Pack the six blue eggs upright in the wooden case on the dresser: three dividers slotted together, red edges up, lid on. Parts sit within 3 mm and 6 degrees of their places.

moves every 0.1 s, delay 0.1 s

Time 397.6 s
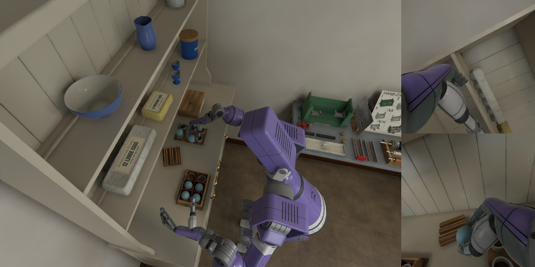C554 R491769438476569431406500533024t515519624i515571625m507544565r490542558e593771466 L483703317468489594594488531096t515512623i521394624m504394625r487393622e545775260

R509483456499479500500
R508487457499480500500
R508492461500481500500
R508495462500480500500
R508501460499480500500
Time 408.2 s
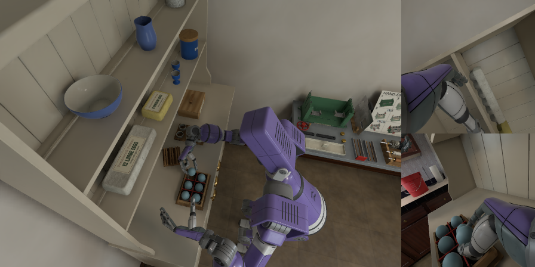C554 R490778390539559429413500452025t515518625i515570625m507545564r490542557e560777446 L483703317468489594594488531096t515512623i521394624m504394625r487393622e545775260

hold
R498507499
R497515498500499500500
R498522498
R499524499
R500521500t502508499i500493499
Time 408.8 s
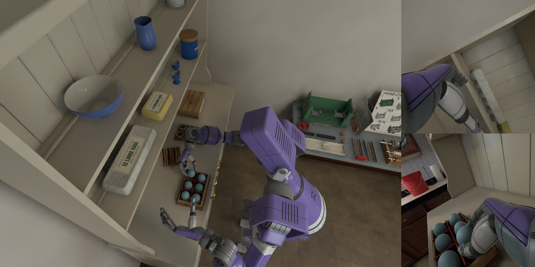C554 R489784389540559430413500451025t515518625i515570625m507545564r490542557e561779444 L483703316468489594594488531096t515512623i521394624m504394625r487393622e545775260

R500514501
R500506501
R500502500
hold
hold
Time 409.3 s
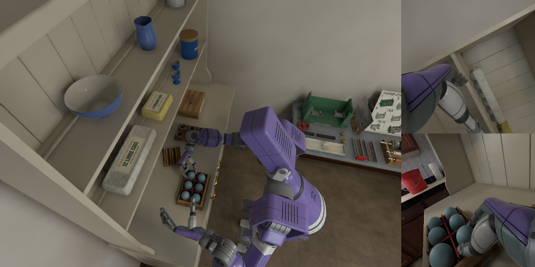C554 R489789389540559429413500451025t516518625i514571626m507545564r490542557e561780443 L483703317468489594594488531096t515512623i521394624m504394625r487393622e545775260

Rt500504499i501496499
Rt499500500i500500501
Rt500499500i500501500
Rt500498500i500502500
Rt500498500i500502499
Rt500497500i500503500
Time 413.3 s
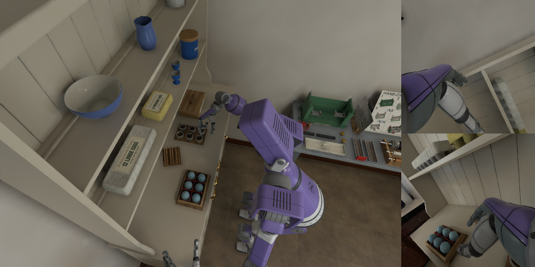C554 R511749438506558419400500493029t515516625i515577626m506543574r490540566e592767483 L486723288467489594594488531096t515512623i521394624m504394625r487393622e563786277

B507464501
B508462501
B507463501
B507465500
B506467501
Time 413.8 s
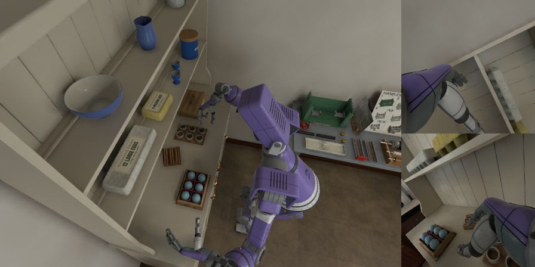C554 R512749456506558419400500493029t515516625i515577626m506543574r490540566e593767498 L487723305467489594594488531096t515512623i521394624m504394625r487393622e564786293

B506471501
B505475501
B504481500
B503486500
hold
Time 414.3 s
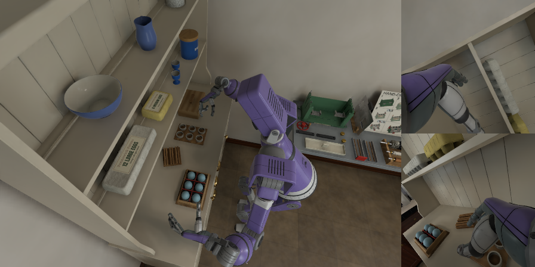C554 R512749470506558419400500493029t515516625i515577626m506543574r490540566e593767514 L488723319467489594594488532096t515512623i521394624m504394625r487393622e564786308

hold
hold
hold
hold
hold
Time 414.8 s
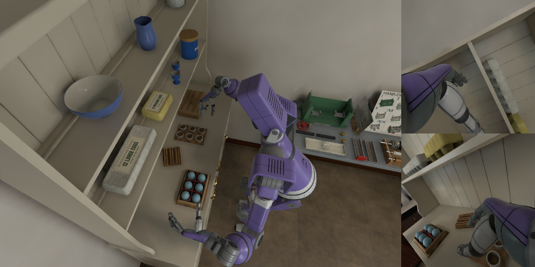C554 R512749469506558419400500493029t515516625i515577626m506543574r490540566e593767514 L488723319467489594594488532096t515512623i521394624m504394625r487393622e564786309

R500503500 L500503500e504502498
R500511500e503505504 L499511500e509506494
R500519500500500499500e505511506 L499519500500500499500e512513491
R500526500e505516506 L499525500e513518491
R500527500e506519504 L500527500e513520495
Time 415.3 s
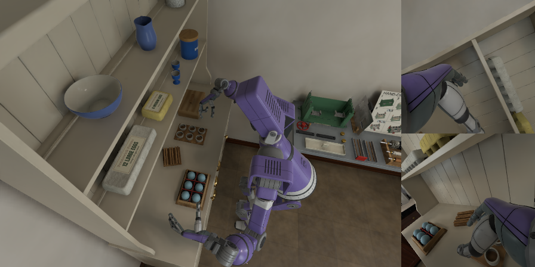C554 R512756470506558419400501493029t515516625i515577626m506543574r490540566e595771516 L487730319467489594594487532096t515512623i521394624m504394625r487393622e569791306

R500525500e505518504 L500526500e510520496
R500522500e503518504 L501523500e507519496
R500521500e502518504 L501521500e506519496
R500519500e502517503 L500519500e505518496
R500518500e502516504 L500518500e505516496
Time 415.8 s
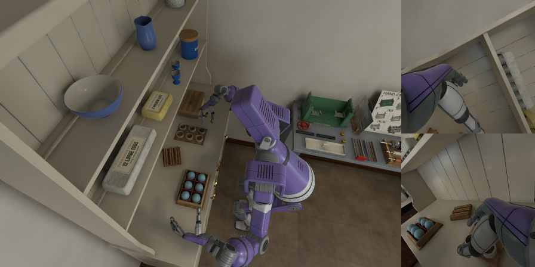C554 R512767470506558419400501493029t515516625i515577626m506543574r490540566e596779517 L488741319467489594594487532096t515512623i521394624m504394625r487393622e572799305

R500514500500500501500e501513505 L501514500500500501500e504514494
R500507500e501506504 L501507500e504508494
hold
hold
hold
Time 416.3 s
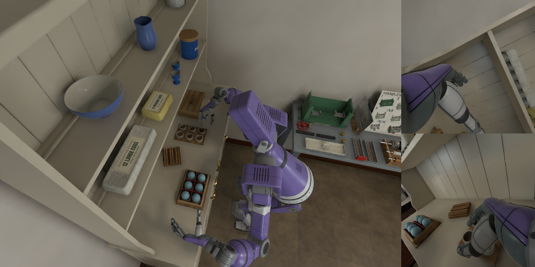C554 R512771470506558419400500493029t515516625i515577626m506543574r490540566e597784519 L488745319467489594594488532096t515512623i521394624m504394625r487393622e574804302

hold
hold
Rt500498500i500503500m500500503
Rt500490501i501510501m499503519
Rt500479501i505518501m499522541
Rt500477499i507523498m500547545
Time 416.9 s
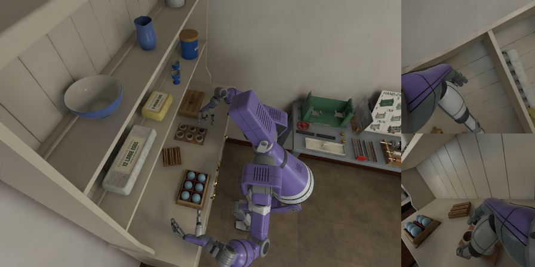C554 R512772470506558419400500493048t515505626i517589627m505547598r490540566e597784519 L488746319467489594594488532096t515512623i521394624m504394625r487393622e574804302

Rt500482497m501558528
Rt500491498i504509498m501536508
Rm501519500
hold
hold
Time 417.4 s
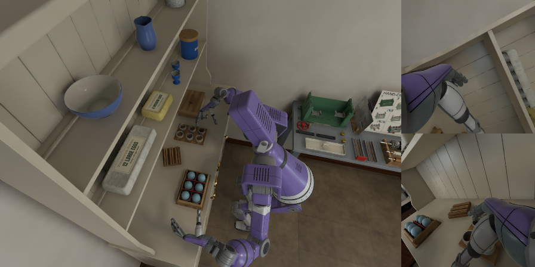C554 R512772470506558419400500493096t515488623i524606624m506606626r490540566e597784519 L488746319467489594594488532096t515512623i521394624m504394625r487393622e574804302

R499491502500501500500t500509501i500496501m500496499
R498483507500502500500t500514501i500491501m500489499
R493484522500504500500t500515501i500488501m500488500
R487490538499506500500t500513500i500488500m500487500
R483496550499507500500t500513500i500489500m500487500
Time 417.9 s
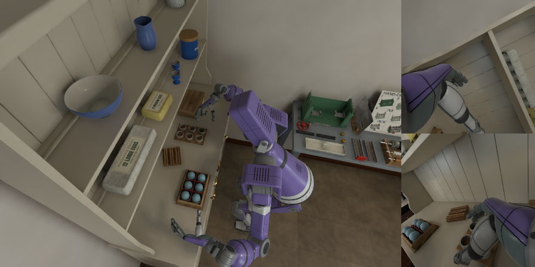C554 R509766478502558419400500498072t515505624i524592626m506592625r490540566e596780521 L488746319467489594594488532096t515512623i521394624m504394625r487393622e574804302

R481499554500507500500t500513500i500489500m500488500
R481502554500506500500t500512500i500489500m500488500
R481502554500506500500t500504500i500489500m500489500
R481502554500506500500t500502500i500495500m500495500
R481502553501507500500t500502500i500495500m500496500
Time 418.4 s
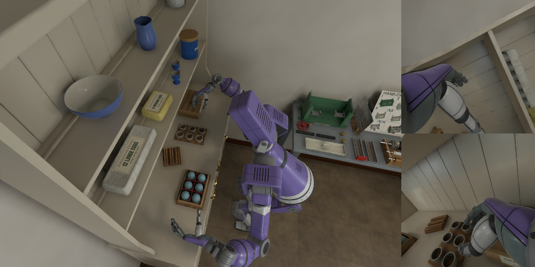C554 R499766506493557418400500509042t515518624i524576626m506574625r490540566e588776522 L488746319467489594594488532096t515512623i521394624m504394625r487393622e574804302

R481502553501507500500
R481502555500507500500
R481504551500506500500t500506499i500496499m500496499r500500497
R483507546501506500500t500501500i500499500m500499500r499500500
R487510534501505500500m500501500r500500501
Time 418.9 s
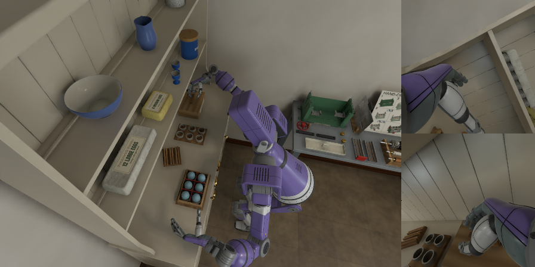C554 R490768532484557419402500519032t515523624i524571625m506570625r490540565e573767521 L488746319467489594594488532096t515512623i521394624m504394625r487393622e574804302

R492510522501504500500
R496508511
hold
hold
hold
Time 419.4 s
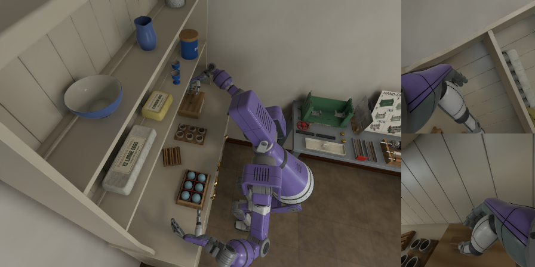C554 R488771538481557420403500523035t515522624i524572626m506572625r490540566e569764520 L488746319467489594594488532096t515512623i521394624m504394625r487393622e574804302

R499507496t500502500i500496500m500498500
R499515492500501500500t500505500i500494500m500496500
R498519490i500494500m500496500
R499517492t500504500i500494500m500496500
R499511495t500504500i500494500m500496500
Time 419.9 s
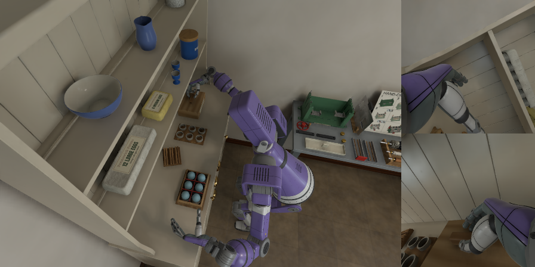C554 R487777535481557420403500524025t515527624i524565626m506568625r490540566e572770520 L488746319467489594594488532096t515512623i521394624m504394625r487393622e574804302

R499506497t500504500i500494499m500496500
Rt500504500i500499499m500496500
Rt500499500m500496500
Rm500496501
Rt500505499i499498500m500499500
R500499500t501513497i499495499m500496498r500500498
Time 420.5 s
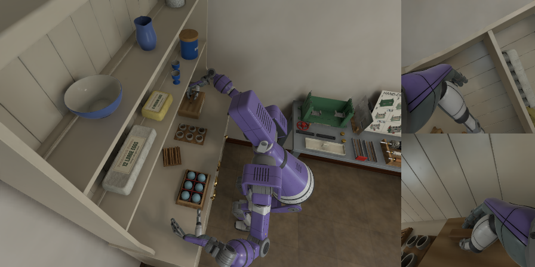C554 R487779534481557420403500524020t515527625i524563625m506562626r490540566e573771520 L488746319467489594594488532096t515512623i521394624m504394625r487393622e574804302

R500493500t501521494i498491497m500492496r500500497
R500485500t502522493i498490497m500491496r500500497
R500473500i499489497m499490496r500500497
R501465500m499489495r500500497
R501460500t503521493i499489496r500500497
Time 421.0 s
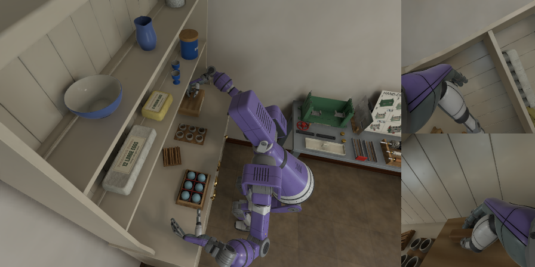C554 R487770534481557420403500524017t514530624i524561625m506562625r490540561e571767520 L488746319467489594594488532096t515512623i521394624m504394625r487393622e574804302

R500462501m500490495r500500497
R500470501
R500480500t504522493r500501497
R500490500
hold
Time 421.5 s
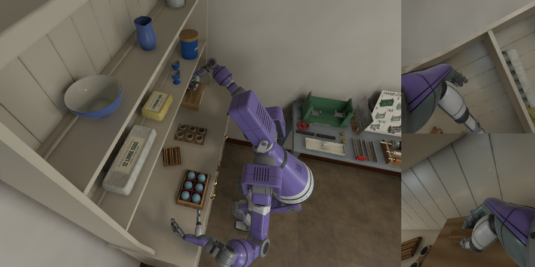C554 R487757534481557420403500524017t514530624i524561625m507562625r490541557e568760521 L488746319467489594594488532096t515512623i521394624m504394625r487393622e574804302

Rm499490496r500501499
hold
R501499499
R504499493
R509499486
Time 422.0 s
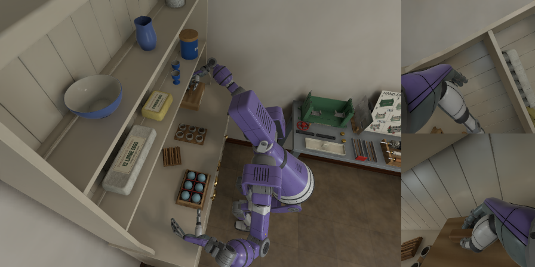C554 R487757533481557420403500524017t514530624i524561625m506562625r490542556e569761521 L488746319467489594594488532096t515512623i521394624m504394625r487393622e574804302

R515500477e530517506
R521499468
R525499461
R526499458
R525499458499499500500
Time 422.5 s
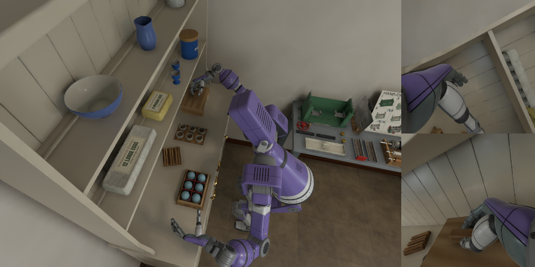C554 R496757519480558421403500524017t514530624i524561625m506562625r490542556e584768524 L488746319467489594594488532096t515512623i521394624m504394625r487393622e574804302

R523499463t505522492m499491496r500501500
R517499473
R512499482
R506500491
hold
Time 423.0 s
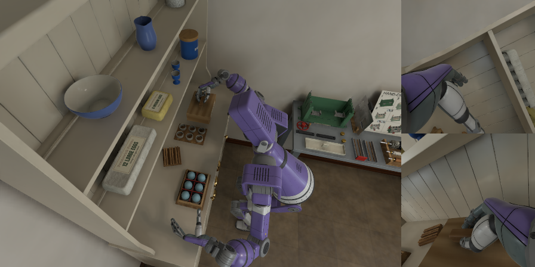C554 R505757504481557420403500523016t516531624i524562625m506562625r490543556e599772524 L488746319467489594594488532096t515512623i521394624m504394625r487393622e574804302

hold
hold
B497502500
B489507500
B477515500
B465523499
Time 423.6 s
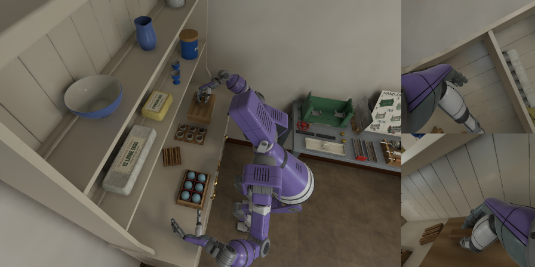C554 R507757502481557420403501523016t516531624i524562625m506562625r490543556e602772520 L489746318467489594594488532096t515512623i521394624m504394625r487393622e578804299

B455529499
L502500497 B449532499
B445534500
B446534499
R500499500 B449533499
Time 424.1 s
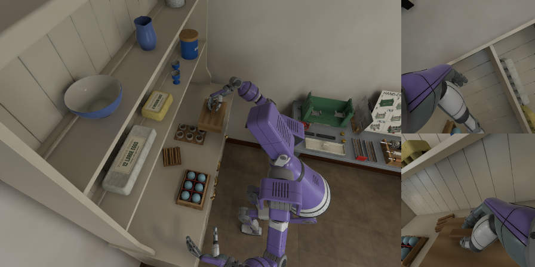C554 R528757481481557420403500523016t516531624i524562625m506562625r490543556e623772499 L510746296467489594594488531096t515512623i521394624m504394625r487393622e599804277

B455529499
B465522500
B476515500
B489507500
hold
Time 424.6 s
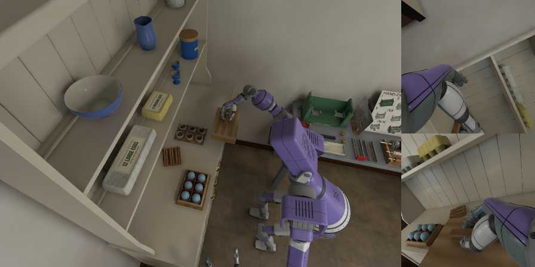C554 R543756465481557420403500524016t516531624i524562625m506562625r490543556e636772485 L525746280467489594594488531096t515512623i521394624m504394625r487393622e611804264

Rt503521493i497488496m500491497
hold
hold
hold
hold
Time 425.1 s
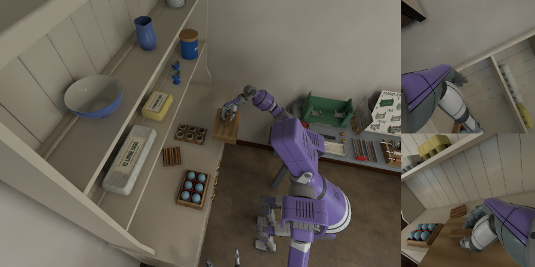C554 R543757465481557420403500524017t515531624i523562625m506562626r490543556e637772485 L525746280467489594594488531096t515512623i521394624m504394625r487393622e612804263

hold
R496499491
R490499481
R482500468
R477500458
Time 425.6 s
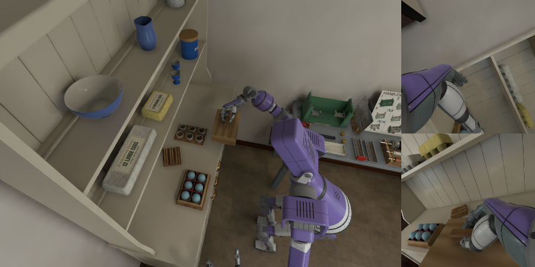C554 R542757462481557420403500524017t515531624i523562625m506562626r490543556e636772485 L525746280467489594594488531096t515512623i521394624m504394625r487393622e612804263

R474500451
R473500449
R472500448
R471499447
R472499447
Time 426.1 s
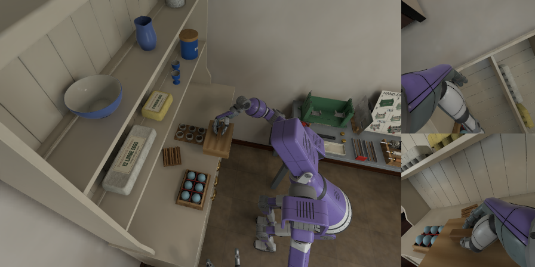C554 R527757435481557420403500523017t515531624i523562625m506562626r490543556e618775482 L525746280467489594594488531096t515512623i521394624m504394625r487393622e612804263

R472500446
R472500447
R471500447
R471500448
R471500447
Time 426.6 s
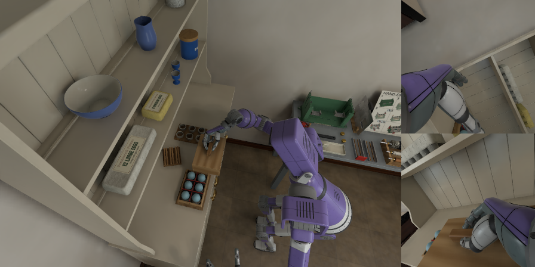C554 R513757409481557420403500523017t515531624i523562625m506562626r490543556e595777470 L525746280467489594594488531096t515512623i521394624m504394625r487393622e612804263

R471500447
R472500447
R473500449
R475500454
R481500465t502521493
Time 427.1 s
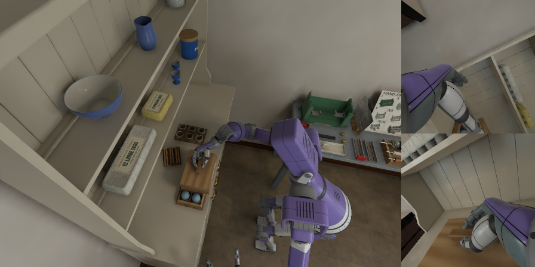C554 R499758382481557420403500523017t515531624i523562625m506562626r490543556e576777452 L525746280467489594594488531096t515512623i521394624m504394625r487393622e612804263

R487500476
R493499488
hold
hold
hold
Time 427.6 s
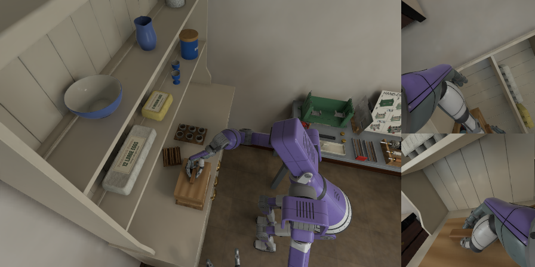C554 R494758373481557420403500524017t515531624i523562625m506562626r490543556e573776447 L525746280467489594594488531096t515512623i521394624m504394625r487393622e612804263

R500500500
R500501500
R500506501500501501500
R500512501500503501500
R500518501
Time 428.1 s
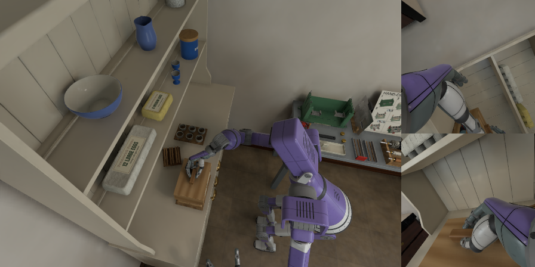C554 R494759374479557420403499525017t515531624i523562625m506562626r490543556e574778447 L525746280467489594594488531096t515512623i521394624m504394625r487393622e612804263

R500521500
R500524501
R500524501
R501523500e509511503
R501520499e508509503
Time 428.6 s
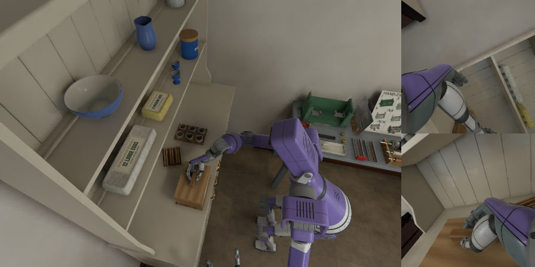C554 R493770374478557421404499526017t514531624i523562625m506562626r490543556e577784447 L525746280467489594594488531096t515512623i521394624m504394625r487393622e612804263

R500514500
R500509501
R500504501
hold
hold
